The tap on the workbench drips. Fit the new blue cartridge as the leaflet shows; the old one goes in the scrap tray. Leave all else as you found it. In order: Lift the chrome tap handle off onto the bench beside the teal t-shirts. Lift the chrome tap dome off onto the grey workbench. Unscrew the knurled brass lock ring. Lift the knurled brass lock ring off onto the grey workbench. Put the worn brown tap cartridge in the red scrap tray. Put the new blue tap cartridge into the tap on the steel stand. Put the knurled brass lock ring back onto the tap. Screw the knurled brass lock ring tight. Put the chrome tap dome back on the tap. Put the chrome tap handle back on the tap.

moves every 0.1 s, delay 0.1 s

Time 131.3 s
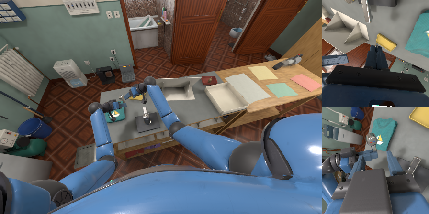C556 R442649377425565511553550568060e524633304 L434667372546564562415553509006e435649263

R494479509510496509500 L511477503502494486500
R497490504 L504489501501497494500
L501497501
hold
hold
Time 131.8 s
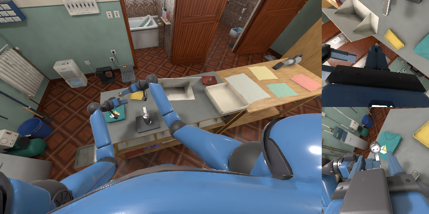C556 R440643380419557514547548574060e525633304 L437661373550556566423563505006e436649262

hold
hold
R500500498 L500499499
hold
L500499499
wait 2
R492506503500500501500
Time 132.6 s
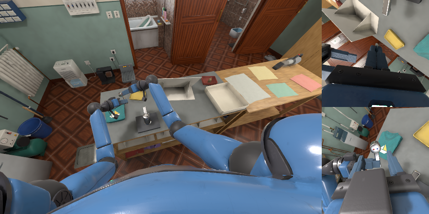C556 R440643379419557514547548574060e525633304 L437661373550556566422563505006e436649262

R482511506499501501500
R478514505
R479515504
R481513503
R485510502
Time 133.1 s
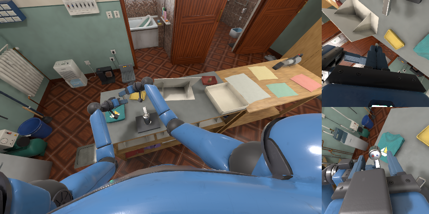C556 R431649382419557514547549573060e520630306 L437661373550556566422563505006e436649262

R490507501
R493505500500500500460
R496502500500500500460
R499500500500500500460
hold
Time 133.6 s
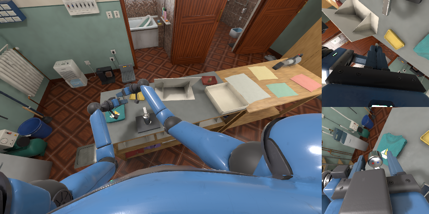C556 R426653382419557514547549573060e517627308 L437661373550556566422563505006e436649262

hold
hold
hold
hold
R500499500500500500460
R500500500500500500490
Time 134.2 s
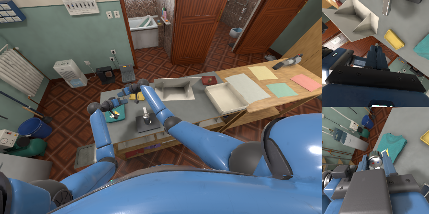C556 R426653382419557514547549573038e517627308 L437661373550556566422563505006e436649262

R500500500500500500490
R500500500500500500490
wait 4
L500499499500500500524
hold
hold
hold
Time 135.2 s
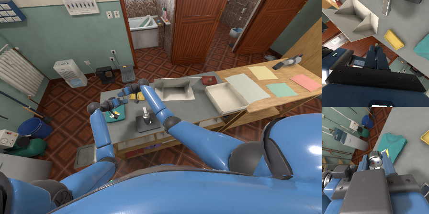C556 R426653382419557514547550573037e517627308 L437661373550557565422563505016e436649262

hold
hold
L497496496
L491490488
L486484480
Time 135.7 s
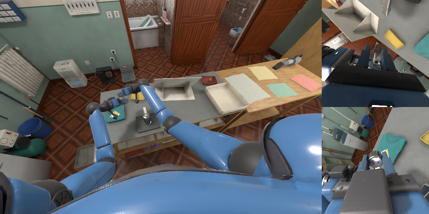C556 R426654382419557514547550573037e517627308 L436660371550557566422563505030e436649262

L483480476
R503503496506494497500 L481494478496500503530
R508511490517484490500 L481521485488500509500
R511516487522479487500 L481537491483500513500
R512515487521478487500 L481538491483500513500
